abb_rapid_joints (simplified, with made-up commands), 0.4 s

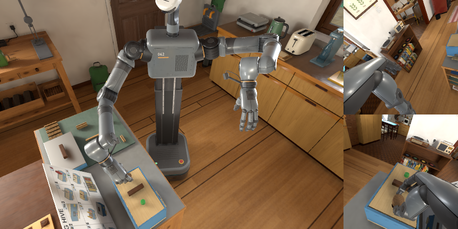R joints 32 37 -14 76 68 -72 -12, 654 -260 165, -18 27 -94, 88 48 -3, 14, tips 16 24 123, 25 66 125, 6 45 64, -13 42 56. L joints 78 93 -60 106 -94 69 -144, 557 252 443, 0 0 -100, -100 0 0, 96, tips 17 13 122, 29 -106 123, 6 -107 125, -18 -107 121. Torso joints 822. Base. Camera 1123 -123 1088, -68 9 -73, 9 100 3
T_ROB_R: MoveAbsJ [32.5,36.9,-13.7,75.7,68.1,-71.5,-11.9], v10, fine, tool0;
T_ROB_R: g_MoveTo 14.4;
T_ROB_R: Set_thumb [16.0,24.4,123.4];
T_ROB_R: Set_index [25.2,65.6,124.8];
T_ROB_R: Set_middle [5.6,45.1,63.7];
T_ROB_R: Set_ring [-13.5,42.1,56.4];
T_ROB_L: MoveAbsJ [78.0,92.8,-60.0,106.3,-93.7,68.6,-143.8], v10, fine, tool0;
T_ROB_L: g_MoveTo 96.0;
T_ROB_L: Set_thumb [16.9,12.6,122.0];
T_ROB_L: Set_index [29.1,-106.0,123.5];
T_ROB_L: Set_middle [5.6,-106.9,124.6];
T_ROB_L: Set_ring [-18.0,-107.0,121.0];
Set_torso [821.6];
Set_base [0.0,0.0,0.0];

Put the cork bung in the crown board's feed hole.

T_ROB_R: MoveAbsJ [31.8,36.4,-14.1,75.3,67.3,-70.0,-12.2], v30, fine, tool0;
T_ROB_R: g_MoveTo 0.4;
T_ROB_R: Set_thumb [18.6,35.1,121.4];
T_ROB_R: Set_index [24.2,56.0,122.0];
T_ROB_R: Set_middle [5.6,45.2,63.8];
T_ROB_R: Set_ring [-13.4,42.5,56.4];
T_ROB_L: MoveAbsJ [78.0,92.9,-60.0,106.4,-93.7,68.6,-143.8], v10, fine, tool0;
